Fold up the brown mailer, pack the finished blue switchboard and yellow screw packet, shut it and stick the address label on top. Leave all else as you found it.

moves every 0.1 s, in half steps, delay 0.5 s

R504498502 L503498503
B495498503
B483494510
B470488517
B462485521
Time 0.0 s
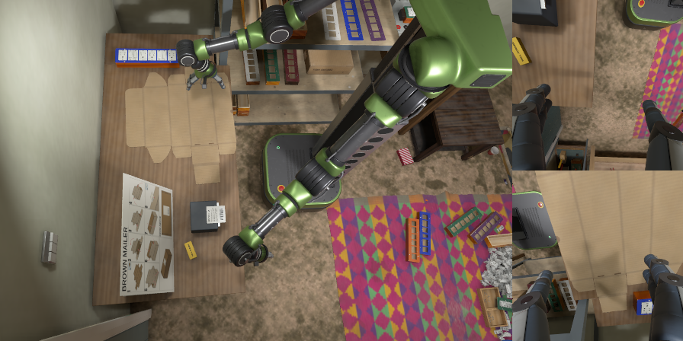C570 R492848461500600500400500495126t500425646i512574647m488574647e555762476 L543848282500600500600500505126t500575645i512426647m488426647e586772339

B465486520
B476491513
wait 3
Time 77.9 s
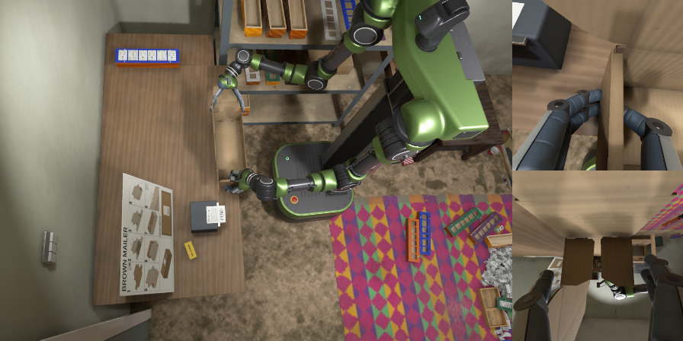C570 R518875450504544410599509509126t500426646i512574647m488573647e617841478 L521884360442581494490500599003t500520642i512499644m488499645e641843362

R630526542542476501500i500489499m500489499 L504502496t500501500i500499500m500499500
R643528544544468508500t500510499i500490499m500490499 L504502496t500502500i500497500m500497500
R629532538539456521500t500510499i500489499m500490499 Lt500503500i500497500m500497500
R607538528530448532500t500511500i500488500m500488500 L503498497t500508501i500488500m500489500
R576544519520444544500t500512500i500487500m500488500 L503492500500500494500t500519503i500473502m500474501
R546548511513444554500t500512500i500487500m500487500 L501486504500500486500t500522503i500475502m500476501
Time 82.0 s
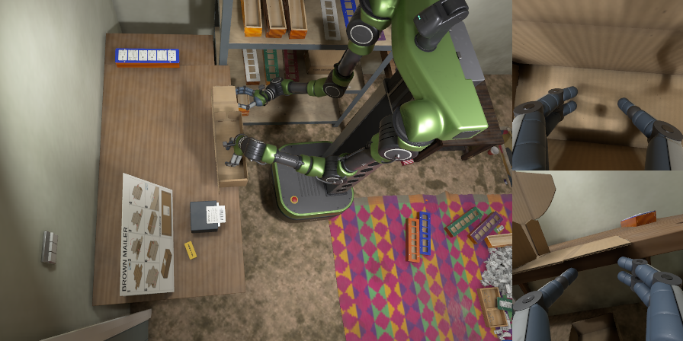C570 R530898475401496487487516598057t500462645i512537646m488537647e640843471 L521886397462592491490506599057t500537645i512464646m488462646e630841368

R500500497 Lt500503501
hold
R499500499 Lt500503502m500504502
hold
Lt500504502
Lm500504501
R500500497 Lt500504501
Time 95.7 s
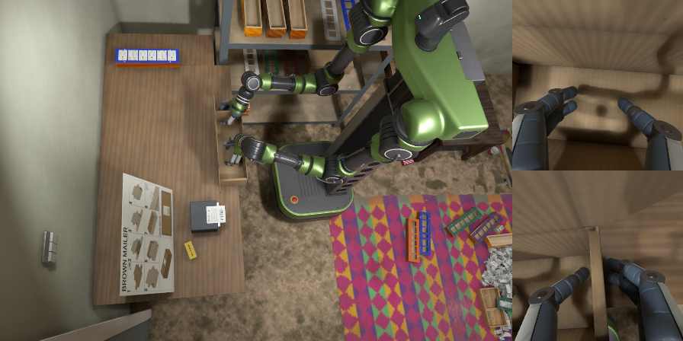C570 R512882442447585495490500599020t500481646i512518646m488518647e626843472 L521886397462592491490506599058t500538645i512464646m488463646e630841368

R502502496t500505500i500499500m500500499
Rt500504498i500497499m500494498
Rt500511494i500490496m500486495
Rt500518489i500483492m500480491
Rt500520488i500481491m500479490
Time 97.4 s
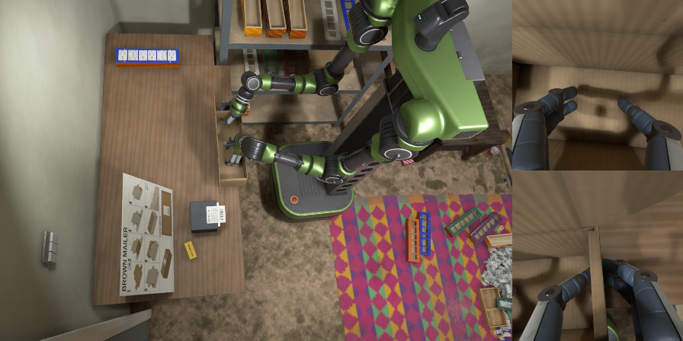C570 R512882442447585495490500599003t500491644i512512646m488511647e626843472 L521886397462592491490506599058t500538646i512464646m488463647e630841368

R500498500 L474500484490504539500m500499499
R490498507 L469502493492502529500m500501499
R478498512 L466500505495502518500m500502499
R470500518501502501500 L463502513498502507500t500500499m500502499
R466500519 L463502519
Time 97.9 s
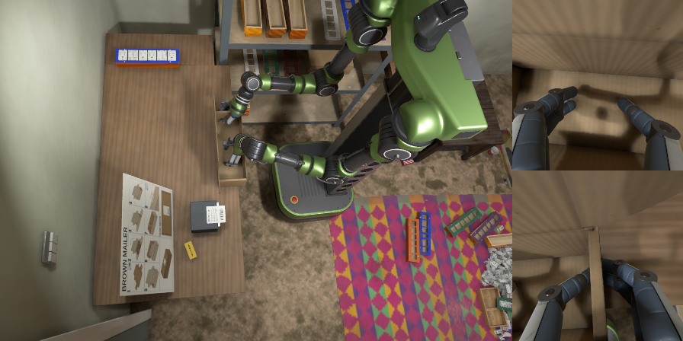C570 R512882441448585495489500599003t500491644i512512646m488511647e627843472 L518886396453588489490508599059t500538646i512464646m488460648e632841367

R465500522 L461502520m500501500
R468500519500502500500 L466500519500502500500
R478498512 L477500514
L491500508501502499500
L508500506505500487500
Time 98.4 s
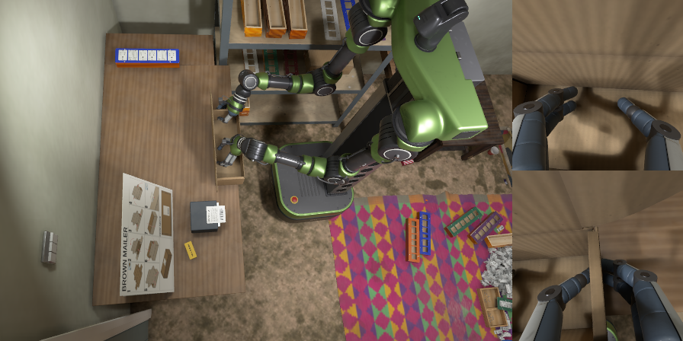C570 R507882444447585495490499600003t500491644i512511646m488511647e623842472 L510886397442581487491510599058t500538645i512464646m488462647e631841368

L522500509506498475500
L528500512508496465500
L529500514508496462500
L524500511506498472500
R501500499 L515500505
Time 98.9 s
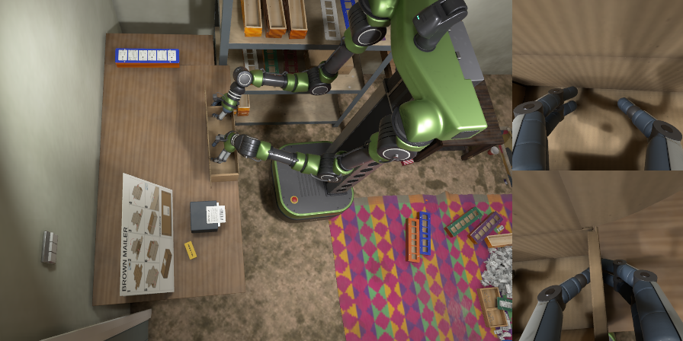C570 R503882447447585496491499600003t500491644i512511646m488511647e619842472 L506886400444582488492509599057t500538645i512464646m488463647e625840369

L508500500502500493500
hold
hold
hold
hold
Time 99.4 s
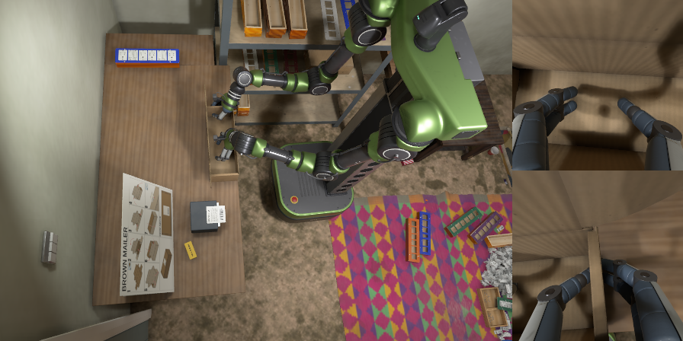C570 R503882447447585496491499600003t500491644i512511646m488511647e619842472 L511886403462592491492506599057t500538645i512464646m488463647e620838370

hold
R504498499
hold
hold
R504500499
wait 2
R504498499t500510496i500491496m500490496 L504508499
Rt500501500i500499500m500499500 L504516499
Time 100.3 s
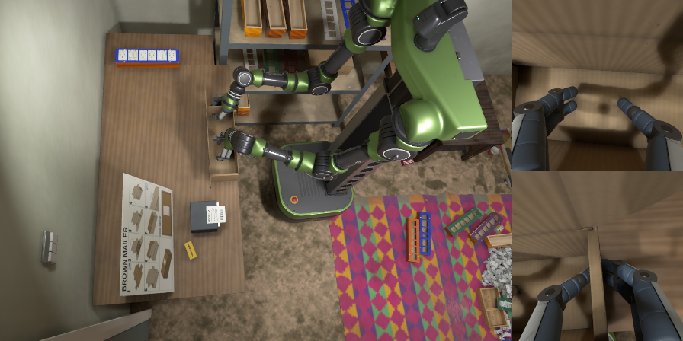C570 R503882447447585496491499600003t500491644i512511646m488511647e619842472 L511886403463593491492506599057t500538645i512464646m488463647e619838370

R504496499t500499500i500501500m500501500 L506522497500498500500
R504494499t500498500i500503500m500503500 L506528497
Rt500497499i500503499m500503499 Lt500501501
R503498497500500497500t500492500i500508500m500508500
R504490499500500489500t500484500i500514500m500514499 Lt500502501
R506472500502500479500m500512500 L506528495t500503501m500502501
R511440500502500479500 Lm500503501
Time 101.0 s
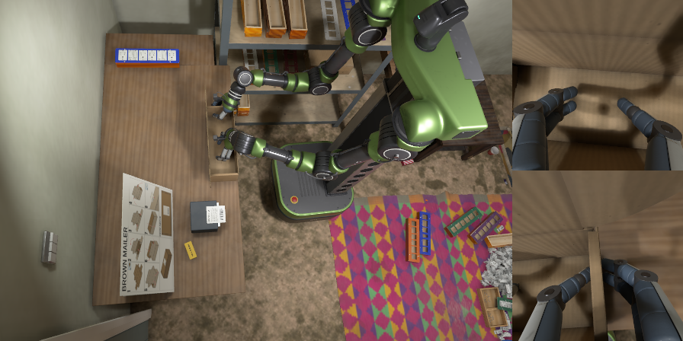C570 R504881447447585496491499600008t500488645i512513647m488513647e619841472 L511886403462592491491506599057t500537645i512464646m488462646e620838371

R516414499500500483500
R518396496500500489500 Lt500504502
R518392496497502491500 Lm500503501
R510404499482512484500 Lm500504501
R500420503462522475500 Lt500504501
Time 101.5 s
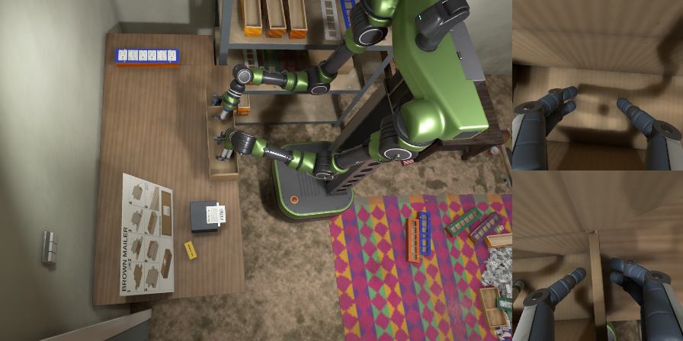C570 R505877447454589496491500600037t500472645i512527646m488527647e615841472 L511886403462592492492506599057t500537645i512464646m488461646e619838371

R491432511449532469500 Lt500504501
R485434517441538467500 Lt500504501
R482432522440540466500
R480432525440540466500 Lt500505501m500504501
R477430525441542467500
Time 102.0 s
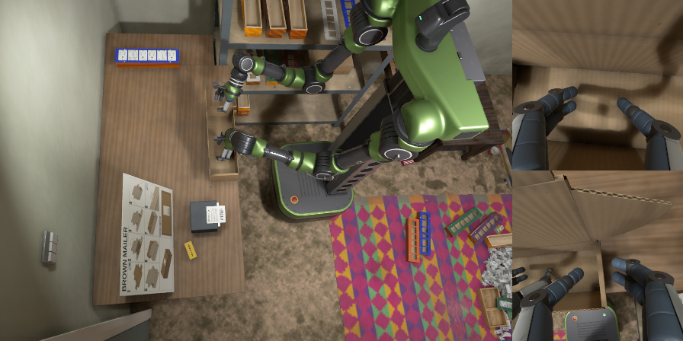C570 R508857447463592490497509600039t500471645i512528646m488528647e609839472 L511886403462592492492505600057t500537646i512464646m488462646e619838370

R477430525441542467500
R474432519441542467500
R474434513439540467500 Lt500505501
R473438506439538467500 Lm500504501
R473442498436534467500
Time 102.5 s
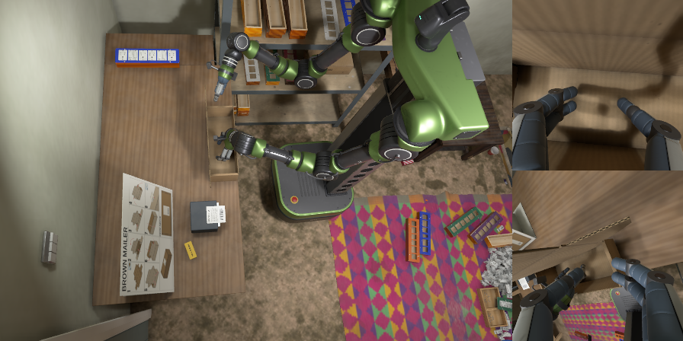C570 R504843451478589460529545584039t500471645i512528646m488528647e601836477 L511886403462592492492505600057t500537646i512464646m488463646e619838370

R475450491436530464500
R475458482435526463500 Lt500506501
R478470474435518460500
R484482466437512460500
R488498456454506472500 Lm500504501
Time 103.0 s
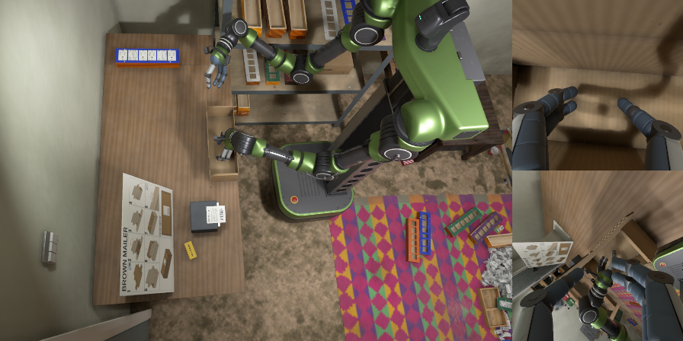C570 R499829453482569430562563547039t500471645i512528646m488528647e599835482 L511886403462592492492506599057t500537646i512464646m488463647e619838370

R490510449
R492518442
R492520445
R494516459
R498510477
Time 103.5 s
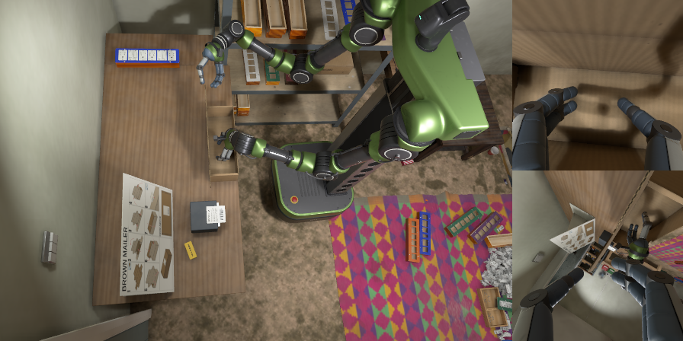C570 R495822448486538408582556511039t500471645i512528646m488528647e599835481 L511886403462592492492506599057t500538646i512464646m488463647e619838370

hold
hold
hold
hold
hold
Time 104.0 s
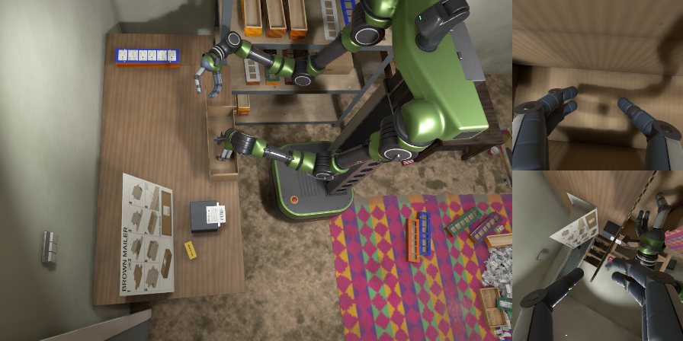C570 R494824438487534407583555508039t500471645i512528646m488528647e600836479 L511886403462592491492506599057t500538646i512464646m488463647e619838370

R499502499 Lm500504500
Lt500506500
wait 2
Lt500506501m500503501
hold
R500502497
Rt500503501i500496501m500495500
R501502499t500504501
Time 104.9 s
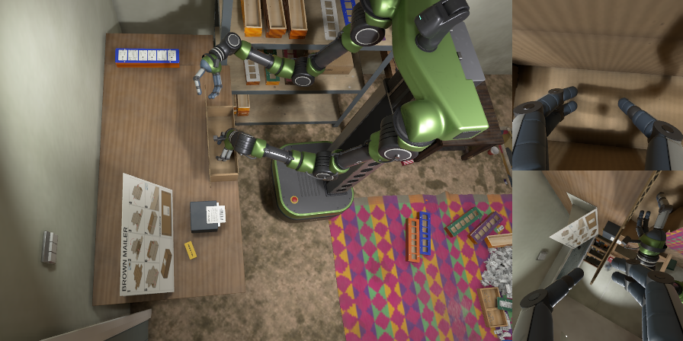C570 R493824438487534407583555508039t500471645i512528646m488528647e600836478 L511886403462592491491506599058t500538645i512464646m488463646e619838370

R504502499t500504500i500495500m500494500 Lt500506502
R504502499499500501500t500506500i500494500m500494500
R506504497500500503500t500506500i500494500m500494500
R504504499t500505500i500494500m500494500 Lm500503501
R506504500500500503500t500506500i500494500m500494500
R506502500500500503500t500506500i500494500m500494500
R507502499t500505500i500494500m500494500
R506502497500500503500t500506500i500494500m500494500
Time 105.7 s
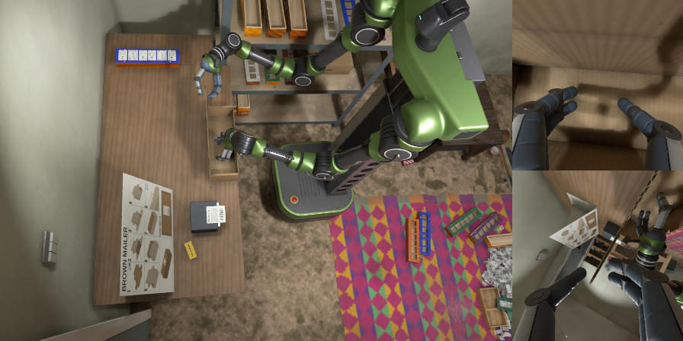C570 R494824438486534407583555508027t500477646i512522647m488520647e601836478 L511886403462592492492505599057t500538646i512464646m488463646e619838370

R506502497500500503500t500501500i500499500m500494500
R506502497500500503500i500499499m500494499
R506502497500500503500t500506498i500494498m500497499
Rt500515493i500487495m500492495
Rt500523489i500481492m500487493 Lt500507501
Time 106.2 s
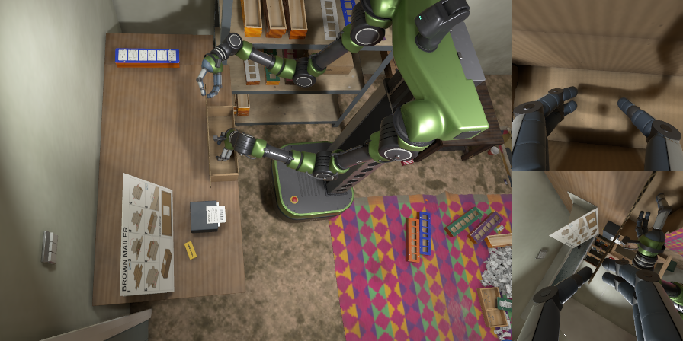C570 R495825439486534407582557508011t500485646i512514647m488512647e602837478 L511886403462592492492505600057t500538646i512464646m488463647e619838370

Rt500523488i500479491m500487493
Rt500520489i500477490
hold
Rt500519490
Ri500478490
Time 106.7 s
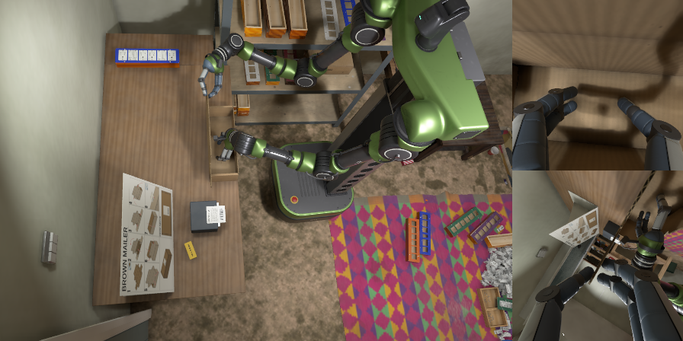C570 R496825439485533407581558508002t500489645i512514647m488503644e603837478 L511886403462592492492505599057t500538646i512464646m488463647e619838370

R514506500500500508500 Lt500507500
R541512503498500518500
R559524504496500531500
R565536505496500537500 Lt500506501m500502501
R551544504496500542500
R527546502496500548500i500482492
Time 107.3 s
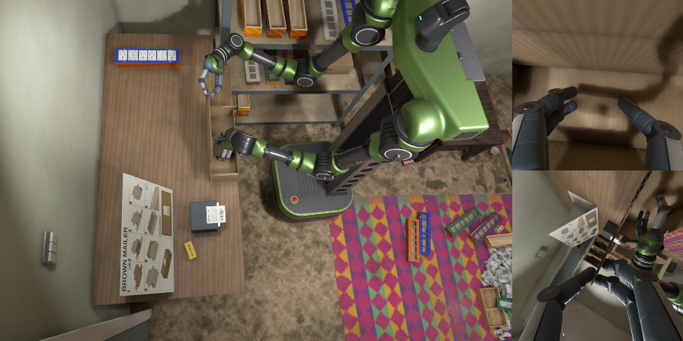C570 R496825438485533407581559508000t500490644i512513647m488501643e603837478 L511886403462592492492505599058t500538646i512464646m488463647e619838370

R507546502494502552500t500522488
R496546498496502554500 Lm500501501
R479544498497502547500
R460538496499502531500
R442534494t500522489i500489494m500490495
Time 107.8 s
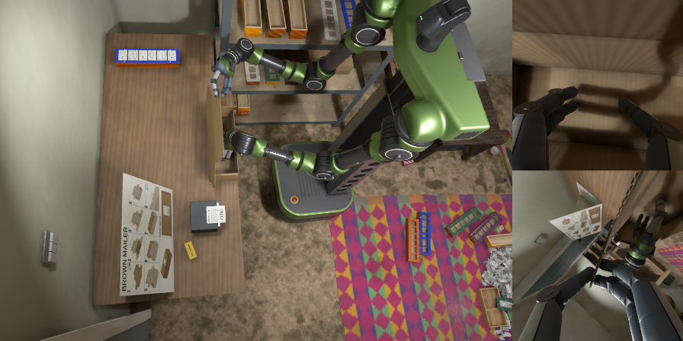C570 R507828439478525406563577506000t500488645i512508646m488499642e616841477 L511886402462592491491506599058t500539645i512464646m488464646e619838371

R434532494500500506500 Lt500506501
R429538492500500500500
R427550492502500493500 Lt500505501
R422562491503502489500i500491496m500488494 Lm500501501
R421568492503502486500
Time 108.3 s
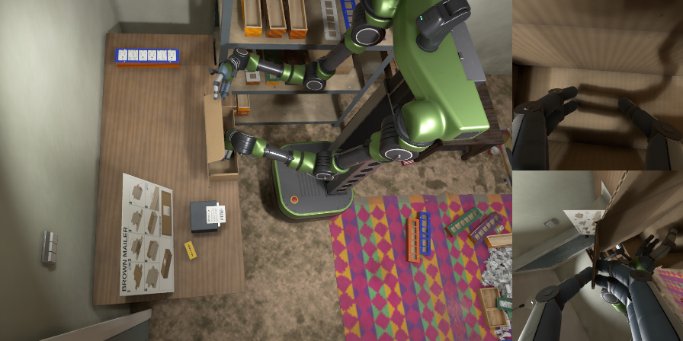C570 R503834439471516405538592504000t500488645i512504644m488501643e612840477 L511886403462592491491506599058t500538645i512464646m488463646e619838371

R435560493503502486500i500493497m500486493 Lm500501501
R459540495
hold
hold
Lm500501501
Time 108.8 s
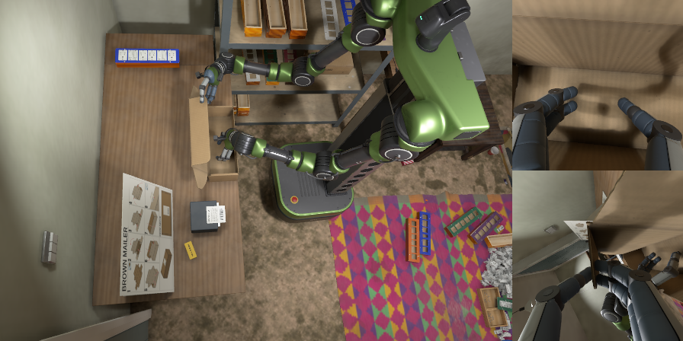C570 R488843438472516405541591504000t500488645i512503644m488503644e596834479 L511886403462592491491506599058t500538645i512464646m488463647e619838371

hold
L501502499500500500500
hold
Lm500500501
Ri500493497m500485492 L501504499t500504501
hold
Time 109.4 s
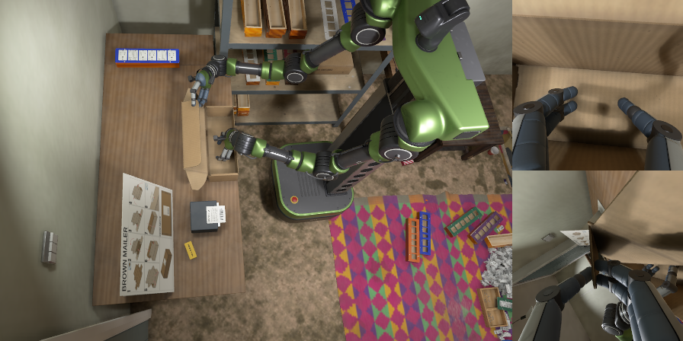C570 R482847437473518406544589504000t500489645i512503644m488503644e590831479 L511886403462592491491506599058t500538645i512464646m488463646e619838370

Lt500501500
L501500499
Lt500500499
Lt500499500
L504504499t500497499
